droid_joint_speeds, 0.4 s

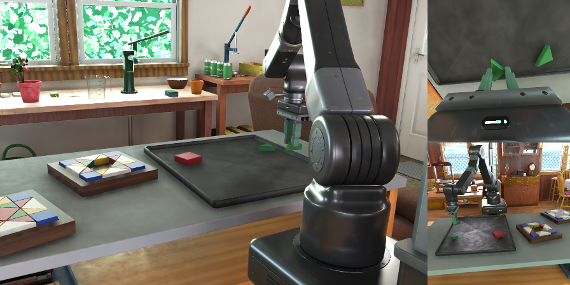R joints 24 52 68 0 60 69, 576 -300 930, -1 1 -100, 100 -6 -1, 28. Torso joints 496. Base. Camera -445 547 1278, 84 -47 -26, -48 -87 2

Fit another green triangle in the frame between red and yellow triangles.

[-0.25, -0.12, 0.10, 0.01, 0.08, -0.45, 0.79, 0.000, 0.000, 0.000, 0.000]
